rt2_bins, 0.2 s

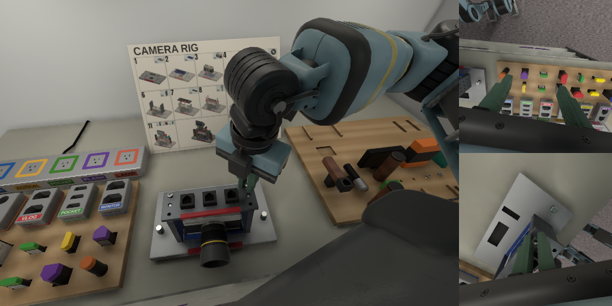R 382 -166 146, 2 -1 -100, -87 -49 -2, 8. L 367 272 270, 0 0 -100, 42 91 0, 70. Base. Head -27 47. Camera 200 -36 468, 61 -31 -73, -45 -89 0

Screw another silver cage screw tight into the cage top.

0 128 128 128 128 128 202 212 128 128 128 128 128 128 93 128 128 128 128 128
